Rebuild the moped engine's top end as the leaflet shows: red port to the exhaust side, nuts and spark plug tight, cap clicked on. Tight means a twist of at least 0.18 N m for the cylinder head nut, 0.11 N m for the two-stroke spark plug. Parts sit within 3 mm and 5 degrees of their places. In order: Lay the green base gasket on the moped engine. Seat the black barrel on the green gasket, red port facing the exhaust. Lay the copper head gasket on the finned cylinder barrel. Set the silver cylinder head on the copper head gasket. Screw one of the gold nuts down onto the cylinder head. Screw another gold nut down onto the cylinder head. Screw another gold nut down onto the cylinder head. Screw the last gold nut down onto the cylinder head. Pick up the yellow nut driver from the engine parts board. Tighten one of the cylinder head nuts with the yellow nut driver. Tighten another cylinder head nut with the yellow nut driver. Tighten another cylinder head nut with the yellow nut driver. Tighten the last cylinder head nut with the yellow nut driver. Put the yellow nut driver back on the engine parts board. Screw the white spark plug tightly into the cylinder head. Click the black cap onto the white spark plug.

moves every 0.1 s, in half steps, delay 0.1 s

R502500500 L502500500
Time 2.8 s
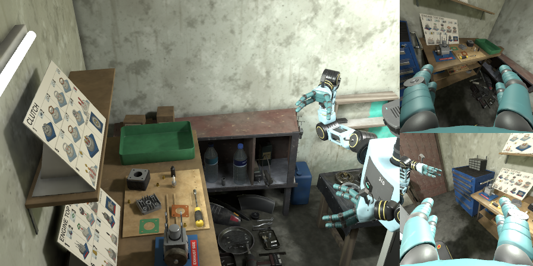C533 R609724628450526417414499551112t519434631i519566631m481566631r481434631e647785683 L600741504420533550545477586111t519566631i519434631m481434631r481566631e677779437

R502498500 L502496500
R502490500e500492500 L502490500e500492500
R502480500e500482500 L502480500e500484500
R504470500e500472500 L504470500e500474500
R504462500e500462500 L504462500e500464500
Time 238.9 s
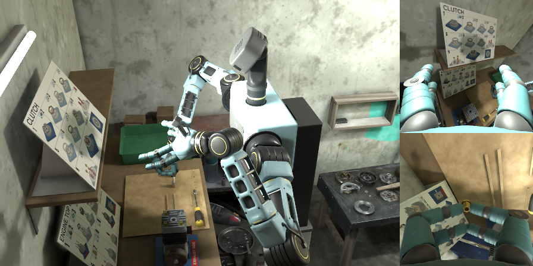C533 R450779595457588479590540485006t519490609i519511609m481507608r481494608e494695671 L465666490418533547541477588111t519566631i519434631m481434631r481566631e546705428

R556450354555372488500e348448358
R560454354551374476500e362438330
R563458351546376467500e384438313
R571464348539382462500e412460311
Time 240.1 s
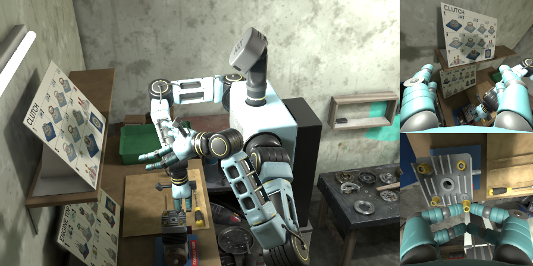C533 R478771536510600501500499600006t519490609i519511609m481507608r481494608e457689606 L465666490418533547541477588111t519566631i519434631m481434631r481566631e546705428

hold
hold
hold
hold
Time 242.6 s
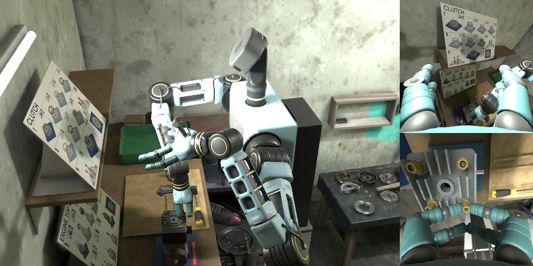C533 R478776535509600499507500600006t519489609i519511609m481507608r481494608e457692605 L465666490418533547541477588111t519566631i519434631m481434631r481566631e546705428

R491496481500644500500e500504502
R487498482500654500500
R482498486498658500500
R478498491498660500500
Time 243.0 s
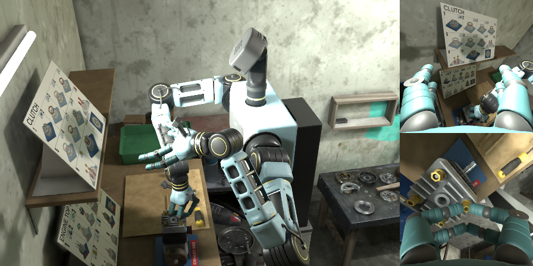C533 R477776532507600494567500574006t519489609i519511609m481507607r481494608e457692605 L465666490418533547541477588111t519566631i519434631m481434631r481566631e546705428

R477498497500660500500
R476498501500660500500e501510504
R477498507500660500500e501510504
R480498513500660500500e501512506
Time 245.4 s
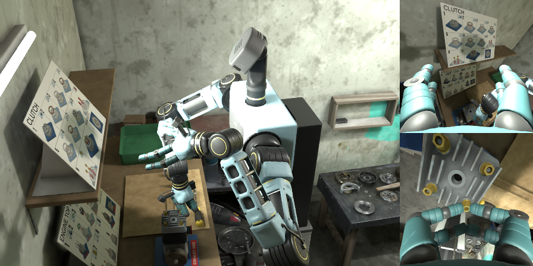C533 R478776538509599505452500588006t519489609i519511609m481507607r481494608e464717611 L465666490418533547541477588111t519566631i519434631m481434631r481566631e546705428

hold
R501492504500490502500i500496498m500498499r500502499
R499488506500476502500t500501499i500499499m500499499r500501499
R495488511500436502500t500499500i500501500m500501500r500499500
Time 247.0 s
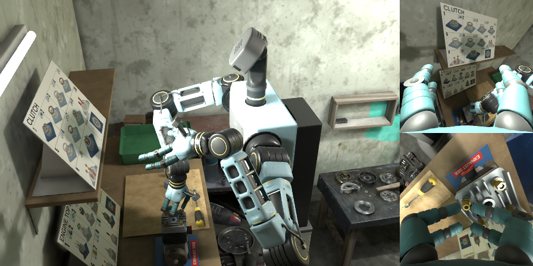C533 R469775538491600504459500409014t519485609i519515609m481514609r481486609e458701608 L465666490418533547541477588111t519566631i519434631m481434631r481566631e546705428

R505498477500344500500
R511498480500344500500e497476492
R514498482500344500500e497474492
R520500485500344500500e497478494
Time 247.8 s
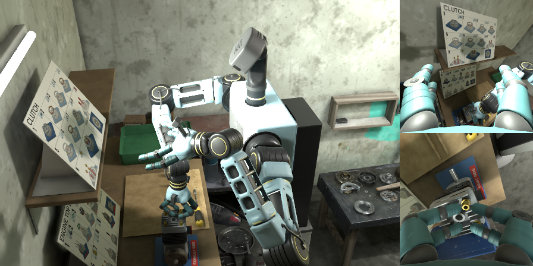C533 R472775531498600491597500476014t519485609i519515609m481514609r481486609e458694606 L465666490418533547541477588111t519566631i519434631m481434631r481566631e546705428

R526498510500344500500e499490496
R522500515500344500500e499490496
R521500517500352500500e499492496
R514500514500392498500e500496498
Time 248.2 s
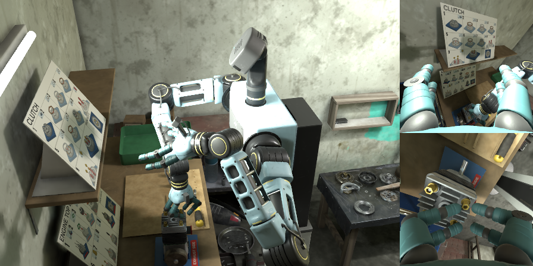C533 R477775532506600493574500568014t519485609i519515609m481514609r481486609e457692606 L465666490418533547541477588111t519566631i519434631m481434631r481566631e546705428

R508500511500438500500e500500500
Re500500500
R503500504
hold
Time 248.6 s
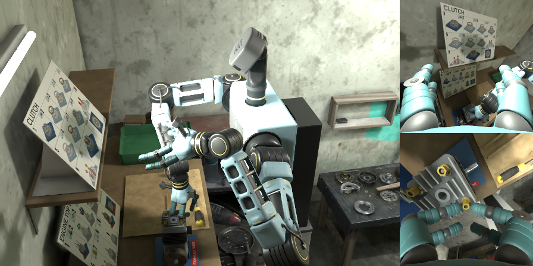C533 R478775533508600496545500590014t519485609i519515609m481514609r481486609e457692605 L465666490418533547541477588111t519566631i519434631m481434631r481566631e546705428

hold
Rt500505500i500495500m500496501r500505500
hold
Rt500505500i500495500m500495501r500505500
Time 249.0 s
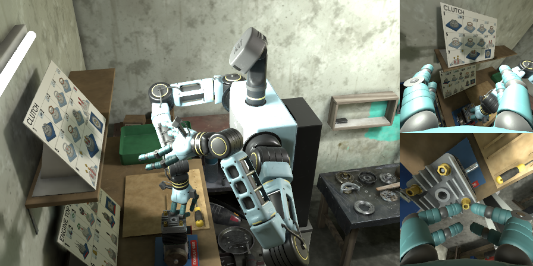C533 R478775533508600496544500590010t519487609i519513610m481512609r481488609e457692605 L465666490418533547541477588111t519566631i519434631m481434631r481566631e546705428

Rt500500499i500495500m500495500r500505500
Ri500500499m500495500r500505500
Rt500501499i500499498m500499499r500500499
Rt500505497i500494495m500496496r500504496
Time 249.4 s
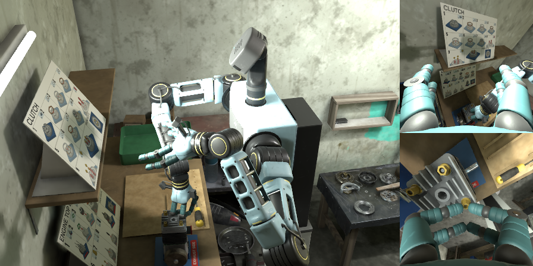C533 R478775533508600496544500590007t519488609i519511610m481507610r481493609e457692605 L465666490418533547541477588111t519566631i519434631m481434631r481566631e546705428

Rt500505498i500494496r500503496
R498498498500528500500t500503499i500496498m500498498r500502498
R493498493500574500500i500498500
R488500488500618500500e500508502
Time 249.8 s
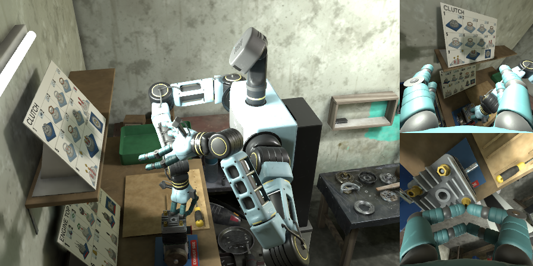C533 R478774533508600496550500587001t519491608i519508608m481506608r481494607e457692605 L465666490418533547541477588111t519566631i519434631m481434631r481566631e546705428

R482500488498646500500m500498499r500502499e500504502
R478500491498656500500
R477500495498658500500
R476500501498658500500
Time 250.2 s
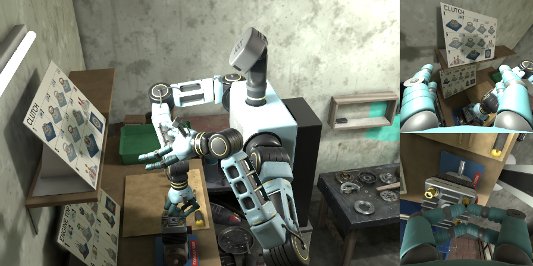C533 R474774531501600491599500515001t519491608i519508608m481506608r481494607e457693606 L465666490418533547541477588111t519566631i519434631m481434631r481566631e546705428

R477500507498660500500
R480500513498660500500e501514506
R483502519500660500500t500502499i500497498m500497498e501514506
R487502522500658500500t500503499i500496498r500503498e502518502
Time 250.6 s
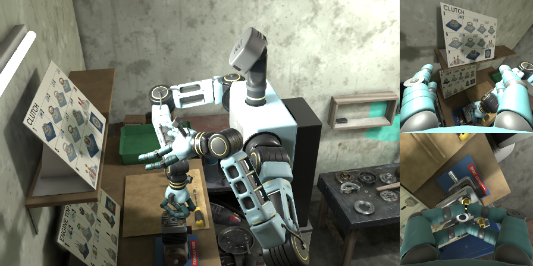C533 R470774532494600492581500441002t519491608i519508608m481506608r481494608e458695607 L465667490418533547541477588111t519566631i519434631m481434631r481566631e546705428

R492502525500660500500m500496497r500504497e503522504
R496502527500660500500t500504498i500495497e503522506
R502502528500660502500i500494497m500495497r500505497
R508502527500658502500i500493496
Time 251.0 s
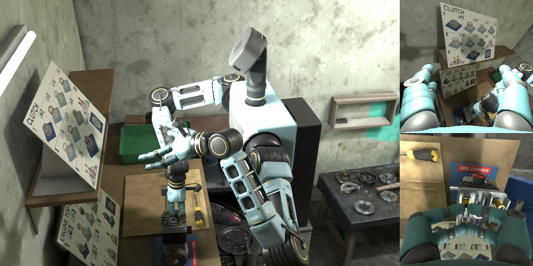C533 R468774536491600501493500400001t519491608i519509608m481506607r481494607e458699608 L465666490418533547541477588111t519566631i519434631m481434631r481566631e546705428

R514502526500658502500t500505497i500493495m500494496r500506496
R518502524500658500500
R523502519500660500500t500506496i500491494m500493495r500507495e507532509
R526502514500660500500
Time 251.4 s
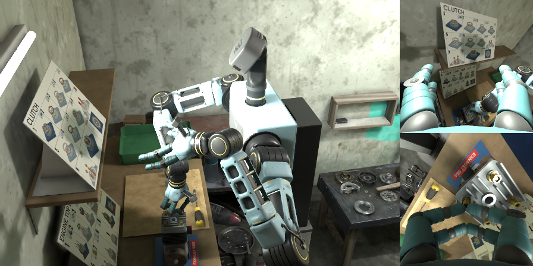C533 R470774540495600507418500442001t519491608i519509609m481506608r481494607e459705609 L465666490418533547541477588111t519566631i519434631m481434631r481566631e545705428

R527502508502660500500i500490493m500492494r500508494
R529502504502658500500
R528502498502658500500t500507495i500489492m500491493r500509493e513538504
R527502492500658500500e513536504
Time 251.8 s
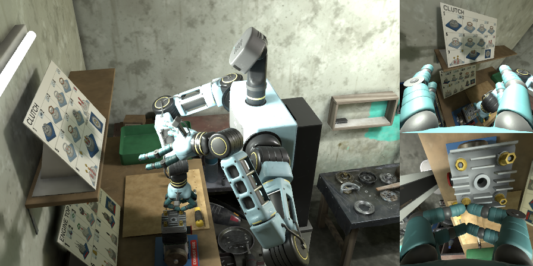C533 R474774540503600509404500527001t519491608i519508609m481505607r481495607e461711611 L465666490418533547541477588111t519566631i519434631m481434631r481566631e545705428

R524502486500660500500e515536504
R518502487500632500500
R513502492500586500500
hold
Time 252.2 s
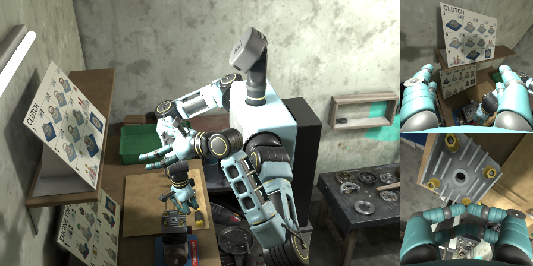C533 R477774538508600505445500584001t519491608i519508609m481505607r481495607e463715611 L465666490418533547541477588111t519566631i519434631m481434631r481566631e546705428

hold
hold
hold
R503500504500490498500t500506496i500491494m500493494r500507495
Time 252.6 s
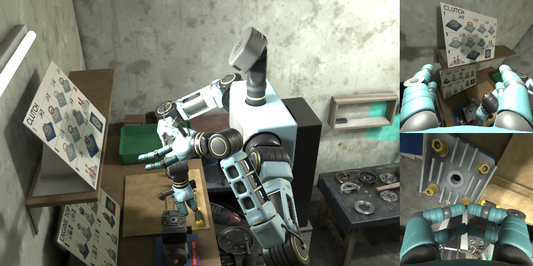C533 R478774538508600504455500589001t519491608i519508609m481505607r481495607e463716612 L465666490418533547541477588111t519566631i519434631m481434631r481566631e546705428

R503500506500474498500t500502499i500497498m500497498r500502498
R497500510500434498500t500499500i500501500m500501500r500499500
R492500515500392500500t500496500i500503500m500503500r500497500
R484500516500362500500t500494500i500506500m500505500r500495500e485464492
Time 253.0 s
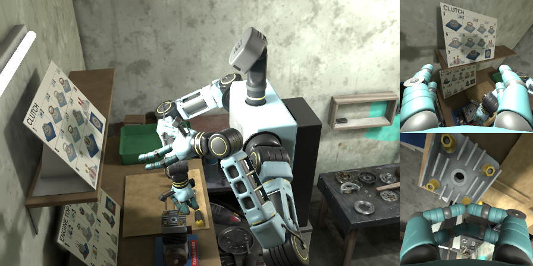C533 R477774539507600506431500573003t519491608i519509608m481507608r481493608e463714611 L465666490418533547541477588111t519566631i519434631m481434631r481566631e545705428

R480500513500350500500t500494501i500507501m500507501r500494501e484460490
R477498509500346500500t500497501i500506501r500494501e484456490
R476498503500344500500i500502501r500496501
R478498499500344500500
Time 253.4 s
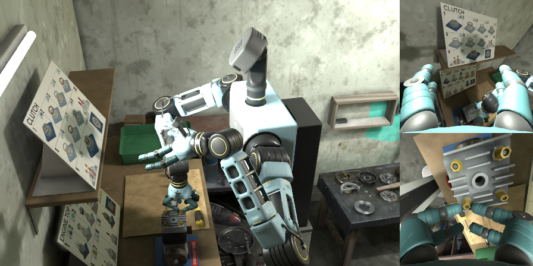C533 R474774541501600509400500507014t519485609i519516609m481513609r481487608e461710610 L465666490418533547541477588111t519566631i519434631m481434631r481566631e546705428

R479498493500344500500i500499500m500501500
R480500489500344500500e492468489
R484500484500344500500e493466491
R487500482500344500500e493466491
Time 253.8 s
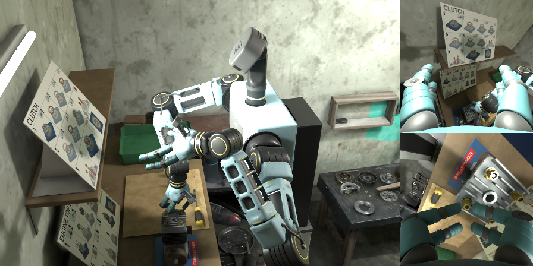C533 R470774539494600507431500428014t519485609i519515609m481514609r481486609e459704609 L465666490418533547541477588111t519566631i519434631m481434631r481566631e546705428

R493498479500344500500e495470491
R501498478500344500500e495472493
R505498477498344500500e497476492
R511500478498342500500e497478494
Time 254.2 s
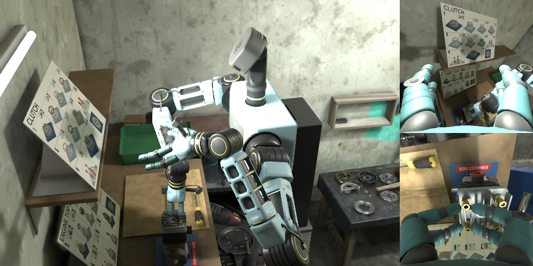C533 R468774535491600499511500401014t519485609i519515609m481514609r481486609e458699608 L465666490418533547541477588111t519566631i519434631m481434631r481566631e546705428

R516500482498342500500e497478496
R520498485500344500500
R523498489500344500500
R525498494500344500500
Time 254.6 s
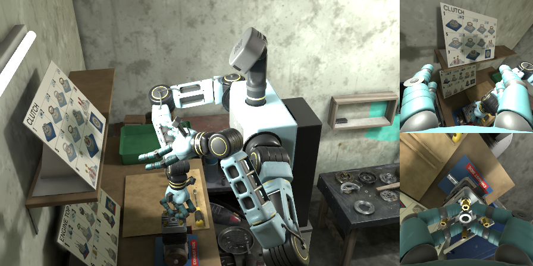C533 R471774532495600492584500445014t519485609i519515609m481514609r481486609e458695607 L465666490418533547541477588111t519566631i519434631m481434631r481566631e546705428

R526500498498344500500
R527500504498344500500e499484494
R526500510498344500500
R522500515500344500500
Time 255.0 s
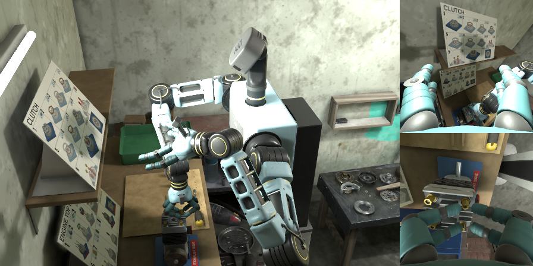C533 R475775531503600491596500529014t519485609i519515609m481514609r481486609e457693606 L465666490418533547541477588111t519566631i519434631m481434631r481566631e546705428

R521500517500352500500
R514500516500392500500
hold
R505498505500476500500
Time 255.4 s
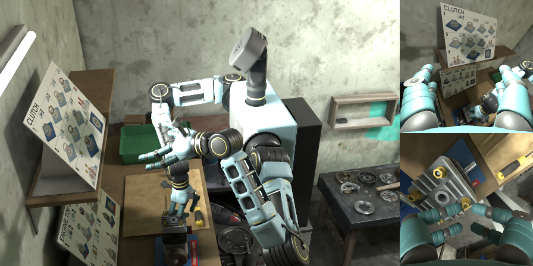C533 R478775533508600495550500586014t519485609i519515609m481514609r481486609e457692605 L465666490418533547541477588111t519566631i519434631m481434631r481566631e546705428

hold
hold
hold
Rt500505500i500495500m500495500r500505500
R501500504
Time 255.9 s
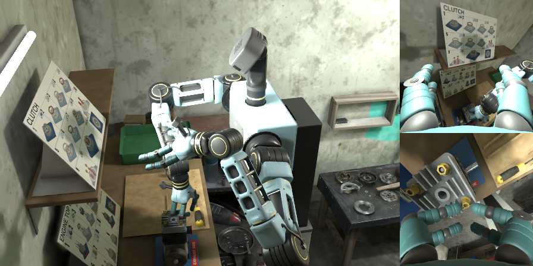C533 R478774533509600496545500589014t519485609i519515609m481514609r481486609e457692605 L465666490418533547541477588111t519566631i519434631m481434631r481566631e546705428

Rt500505500i500495500m500495500
Rt500503500i500495500m500495500r500505500
Rt500499500i500495500m500495501
Ri500500499m500495500r500505500
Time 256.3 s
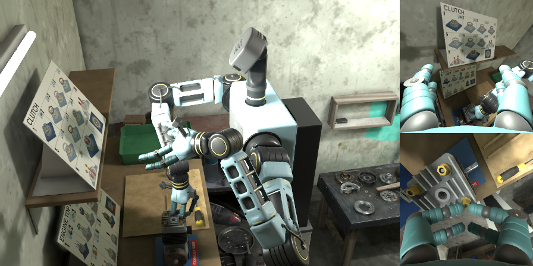C533 R478774533508600496545500589004t519490610i519510609m481509609r481491609e457692605 L465666490418533547541477588111t519566631i519434631m481434631r481566631e546705428

Rt500503498i500497497m500498498r500501498
Rt500505497i500496496m500498496r500502497
R498500498500526500500i500496498r500502497
R493502493500574500500t500503499m500498498e500502500
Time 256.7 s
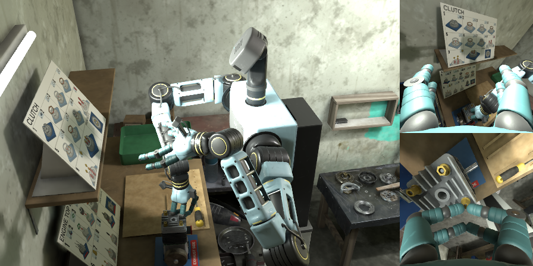C533 R478774533508600496545500589001t519491608i519508608m481506609r481493608e457692605 L465666490418533547541477588111t519566631i519434631m481434631r481566631e546705428

R486502488500618500500m500497498r500503498e500502500
R480502489498646500500i500496498
R477502491498656500500t500504498i500495497m500496497r500504497
R473502498498660500500
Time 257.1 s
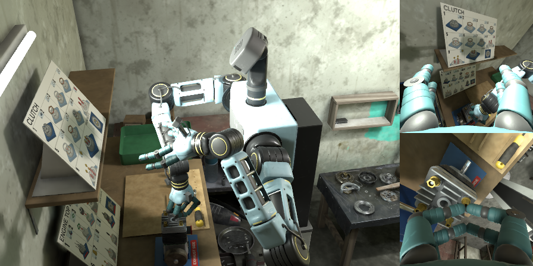C533 R476774531505600493583500556001t519491608i519508608m481506608r481494607e457692605 L466666490418532547541477588111t519566631i519434631m481434631r481566631e546705428

R474502504498660500500t500504497i500494496m500495496r500505497
R475502510498660500500e501514506
R478502515498660500500t500505497i500492496m500494496r500506497e501514506
R481502521500660500500e502518502
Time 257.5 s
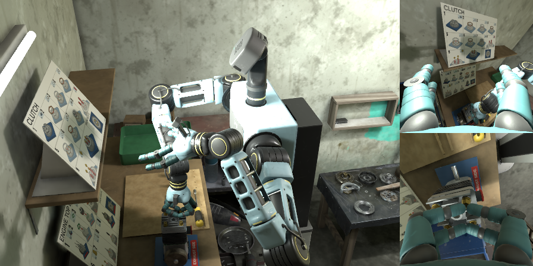C533 R472774531497600491596500471001t519491608i519508608m481506607r481494607e458694606 L465667490418533547541477588111t519566631i519434631m481434631r481566631e546705428

R485504524500660500500t500506496i500491494m500493495r500507495e503522504
R490504528500660500500e503524506
R496504529498660502500t500507495i500490493m500491494r500508494e503524506
R502502530500660502500e505528503
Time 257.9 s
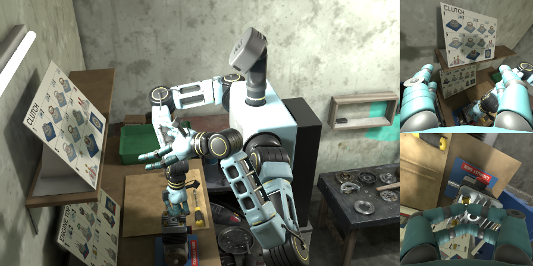C533 R468774534492600497537500407000t519491608i519508608m481506607r481495607e458697607 L465666490418533547541477588111t519566631i519434631m481434631r481566631e546705428

R508502529500660502500t500508494i500489492m500491493r500509493e505530505
R514504526500662500500e507532505
R520504523500662502500e507534507
R523504519500660502500e507532507
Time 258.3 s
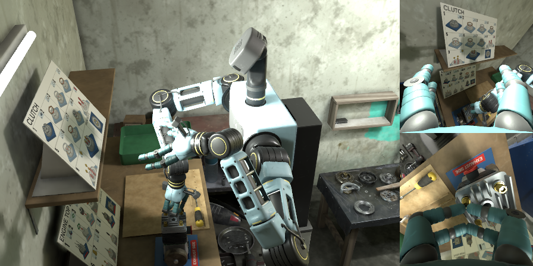C533 R469774538492600505451500413000t519491608i519508608m481505607r481495607e458701609 L465666490418533547541477588111t519566631i519434631m481434631r481566631e545705428

R526504514500660500500
R527504508500660500500
R529504502502660500500
R528502496502660500500e513540504
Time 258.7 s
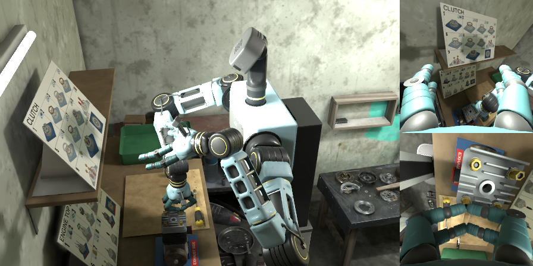C533 R472774541499600509401500483000t519491608i519508608m481505607r481495607e460707610 L465666490418533547541477588111t519566631i519434631m481434631r481566631e545706428

R525502490502660500500e513536504
R522504485500660500500e515536504
R518504485500634500500
R511504490500586500500
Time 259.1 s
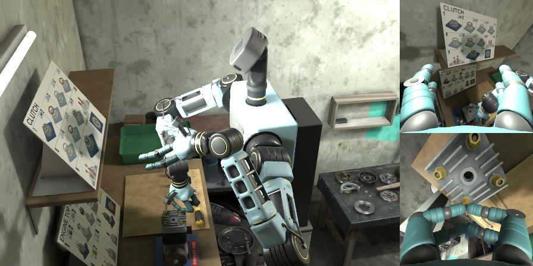C533 R477774540506600507425500566000t519491608i519508608m481505608r481495607e462713611 L466666490418533547541477588111t519566631i519434631m481434631r481566631e546705428

R505502495500542498500
hold
hold
hold
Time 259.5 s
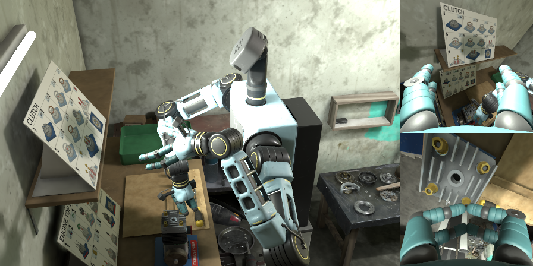C533 R478774538508600504455500589000t519491608i519508608m481505608r481495607e463716612 L465666490418533547541477588111t519566631i519434631m481434631r481566631e546705428

R500502502500492500500t500506496i500491495m500493495r500507495
R499502504500476500500t500502498i500497498m500497498r500502498
R493502509500436500500t500499500i500501500m500501500r500499500
R488502514502396500500t500497500i500504500m500503500r500497500
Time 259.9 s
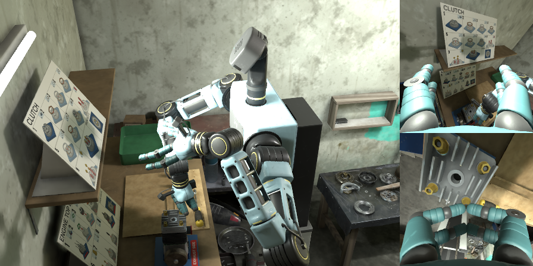C533 R478774538508600504449500586001t519491608i519508608m481506608r481494608e463715612 L465666490418533547541477588111t519566631i519434631m481434631r481566631e545705428

R484500514502366500500t500494501i500506501m500505500r500495500e486466490
R480500513500352500500t500493501i500507501m500507500r500494500e484460490
R479498509500348500500t500494501m500506501r500495501e485458492
R479498505500346500500t500499500i500502500r500496501e487460494
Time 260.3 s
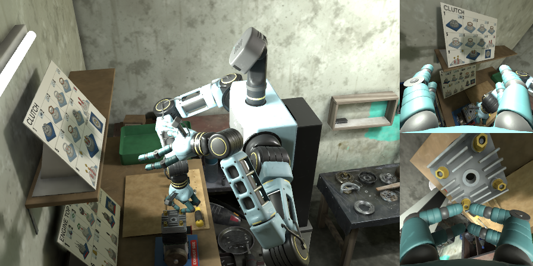C533 R475775540504600509409500541011t519486609i519513609m481510608r481490608e461711610 L465667490418533547541477588111t519566631i519434631m481434631r481566631e546705428

R478498501500346500500
R477500495500346500500
R480500489500346500500t500501500
R484500486500346500500i500499500e493468491
